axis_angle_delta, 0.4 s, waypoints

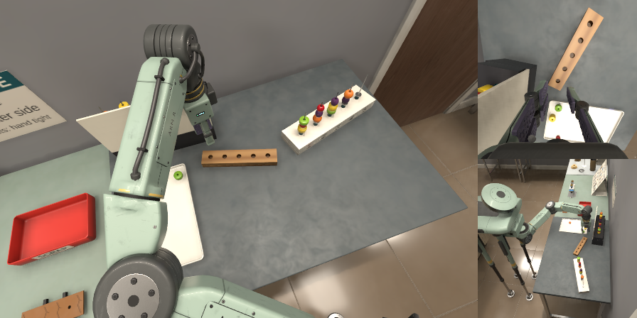R 752 132 997, 0 -1 -100, -99 -11 0, 34. Base. Camera 382 125 1486, 48 -8 -88, -34 -94 -10

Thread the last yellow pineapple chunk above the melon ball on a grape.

position: 0.0 14.1 -2.8; rotation: 0.22 -0.07 -0.97 1.6
base: 0.0 0.0 0.0
